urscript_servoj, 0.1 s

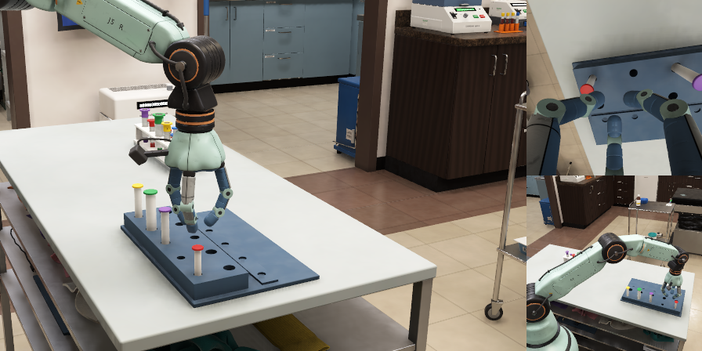R joints 47 54 57 5 65 -102, 441 -486 115, 0 0 -100, 61 79 0, 26, tips 0 -21 146, 18 10 146, -18 11 146. Torso joints 302. Base. Camera 16 -1487 540, 46 84 -31, 88 -47 2
servoj([0.8252, 0.9414, 0.9906, 0.0850, 1.1416, -1.7752])
rq_move(208)
set_thumb([0.000, -0.021, 0.146])
set_index([0.018, 0.010, 0.146])
set_middle([-0.018, 0.011, 0.146])
set_torso([0.302])
set_base([0.000, 0.000, 0.0000])

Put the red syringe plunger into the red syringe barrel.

servoj([0.8667, 0.9999, 0.8858, 0.0859, 1.1827, -1.7995])
rq_move(207)
set_middle([-0.019, 0.011, 0.146])
